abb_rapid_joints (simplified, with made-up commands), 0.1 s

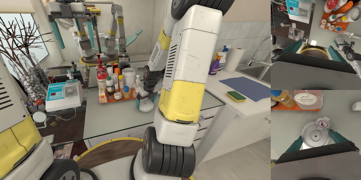R joints 19 15 5 133 -16 22 -12, 469 -250 16, 17 3 -99, 20 -98 0, 107. L joints -21 11 -1 72 -9 100 19, 508 69 410, 0 0 -100, 0 -100 0, 110. Camera -52 -26 520, 79 -23 -57, -28 -96 0
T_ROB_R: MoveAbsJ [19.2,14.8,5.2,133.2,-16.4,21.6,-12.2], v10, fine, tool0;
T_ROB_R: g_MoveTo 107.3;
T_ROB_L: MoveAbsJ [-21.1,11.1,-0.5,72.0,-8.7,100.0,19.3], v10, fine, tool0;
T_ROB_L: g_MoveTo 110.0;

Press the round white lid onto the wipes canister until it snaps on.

T_ROB_R: MoveAbsJ [19.8,12.0,6.6,132.0,-14.4,25.6,-13.6], v150, fine, tool0;
T_ROB_R: g_MoveTo 97.8;
